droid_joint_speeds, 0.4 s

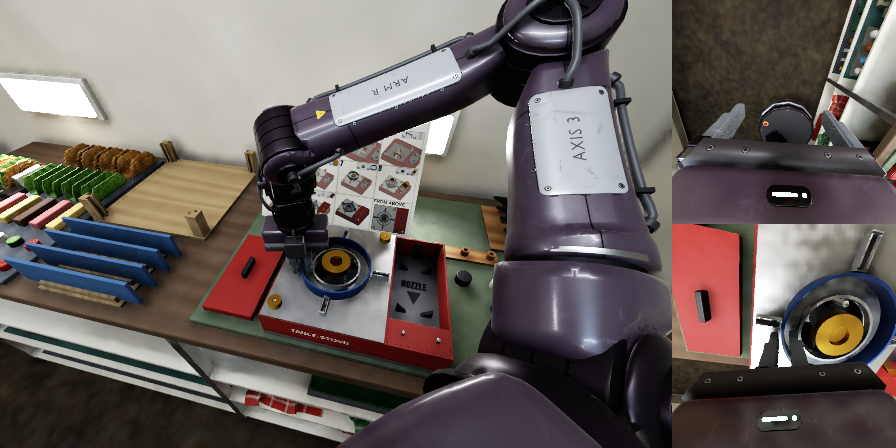R joints -45 142 46 116 -64 25 15, 437 -193 101, -1 -1 -100, -56 -83 1, 14. L joints 8 130 -13 117 -68 34 -19, 354 448 162, 0 0 -100, 71 -71 0, 110. Torso joints 622. Base. Head -36 43. Camera 122 -48 538, 59 -43 -68, -59 -81 0

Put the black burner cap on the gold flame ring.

[0.20, -0.01, 0.04, -0.01, -0.12, 0.21, -0.05, 0.87, 0.00, 0.00, 0.00, 0.00, 0.00, 0.00, 0.00, 0.00, 0.000, 0.000, 0.000, 0.000, 0.00, 0.00]
